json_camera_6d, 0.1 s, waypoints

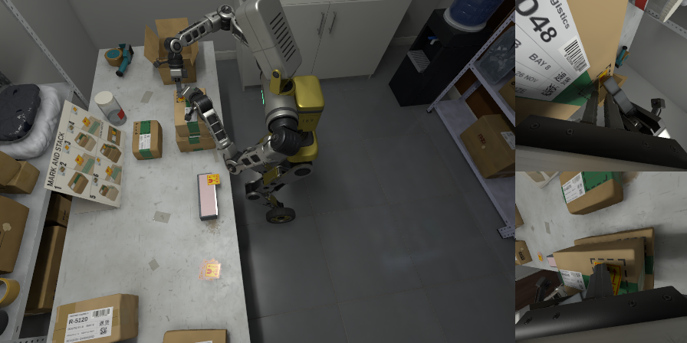R -361 -357 1224, -2 86 52, -20 -51 84, 0. L -329 -361 1213, -53 -43 73, -57 -46 -68, 12. Base. Camera 1138, 3 -47 -88
{"right": {"position": [-0.361, -0.357, 1.224], "rotation": [-0.980, 0.089, -0.181, -0.201, -0.508, 0.838], "gripper": 0.000}, "left": {"position": [-0.329, -0.361, 1.213], "rotation": [-0.633, 0.774, -0.002, -0.565, -0.463, -0.683], "gripper": 0.012}, "base": [0.000, 0.000, 0.000]}

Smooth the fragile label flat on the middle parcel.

{"right": {"position": [-0.361, -0.356, 1.228], "rotation": [-0.979, 0.083, -0.187, -0.202, -0.513, 0.834], "gripper": 0.000}, "left": {"position": [-0.329, -0.361, 1.213], "rotation": [-0.639, 0.769, 0.002, -0.564, -0.468, -0.681], "gripper": 0.013}, "base": [0.000, 0.000, 0.000]}
